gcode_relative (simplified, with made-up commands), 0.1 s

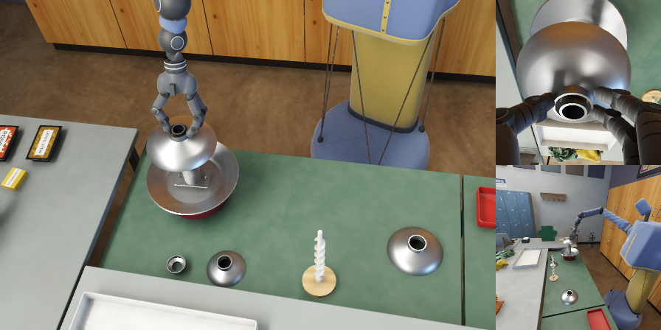R 868 -286 342, 35 13 -93, -36 93 -1, 50, tips 0 -43 176, 15 32 176, -15 28 180. Base. Camera 1595 496 1560, -46 -36 -81, -50 86 -10

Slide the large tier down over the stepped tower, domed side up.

G91 G1 X-0.5 Y-0.2 Z-15.3 A0.5 B-0.3 C0.0 S34.3
